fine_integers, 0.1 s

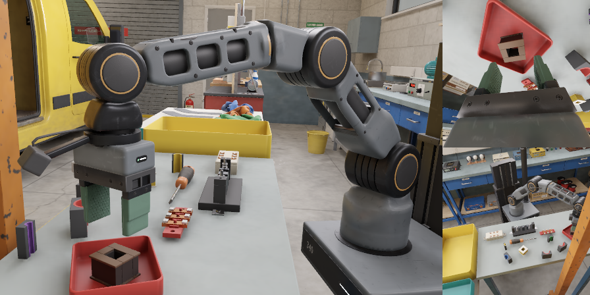R 583 220 87, -1 0 -100, 74 -67 -1, 60. Base. Camera 535 723 298, -17 -96 -22, -98 17 4
58297,21962,8748,-28640,-12795,79,6045,0,0,0

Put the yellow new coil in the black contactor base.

58056,18060,10238,-28964,-12041,78,6045,-1,0,0
